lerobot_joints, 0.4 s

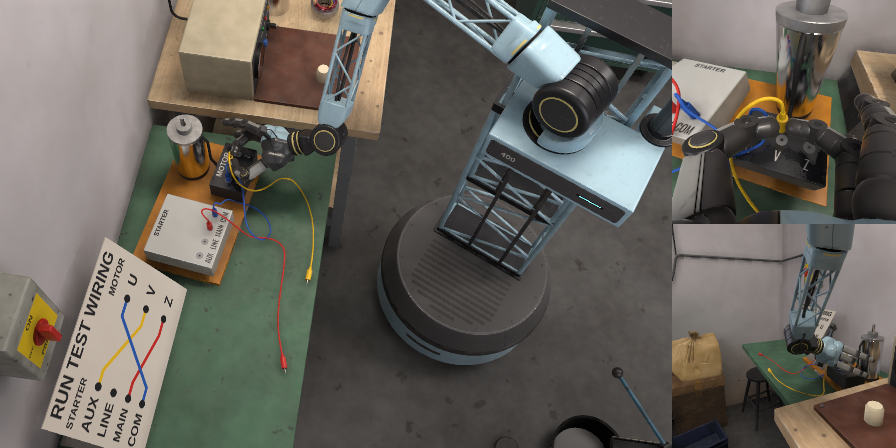R joints 98 75 38 116 -6 -59 48, 417 -674 120, 48 -76 -44, -85 -53 0, 6, tips 0 -17 159, 30 94 177, 0 12 161, -30 94 177. Torso joints 678. Base. Camera 1131 -17 1690, -40 -19 -90, -53 84 6
{"j1.pos": 98.5, "j2.pos": 74.8, "j3.pos": 37.6, "j4.pos": 115.8, "j5.pos": -6.2, "j6.pos": -59.0, "j7.pos": 48.4, "grip.pos": 4, "thumb_x.pos": 0.0, "thumb_y.pos": -17.3, "thumb_z.pos": 158.9, "index_x.pos": 30.3, "index_y.pos": 94.4, "index_z.pos": 176.6, "middle_x.pos": 0.0, "middle_y.pos": 11.5, "middle_z.pos": 161.4, "ring_x.pos": -30.3, "ring_y.pos": 93.9, "ring_z.pos": 176.7, "t1.pos": 677.7, "forward.pos": 0.0, "left.pos": 0.0, "turn_left.pos": 0.0}

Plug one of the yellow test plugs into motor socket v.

{"j1.pos": 98.3, "j2.pos": 75.2, "j3.pos": 37.0, "j4.pos": 115.8, "j5.pos": -6.5, "j6.pos": -59.3, "j7.pos": 48.1, "grip.pos": 0, "thumb_x.pos": 0.0, "thumb_y.pos": -9.3, "thumb_z.pos": 154.0, "index_x.pos": 30.3, "index_y.pos": 93.7, "index_z.pos": 176.5, "middle_x.pos": 0.0, "middle_y.pos": -0.5, "middle_z.pos": 154.2, "ring_x.pos": -30.3, "ring_y.pos": 93.4, "ring_z.pos": 176.6, "t1.pos": 677.7, "forward.pos": 0.2, "left.pos": 0.0, "turn_left.pos": 0.0}
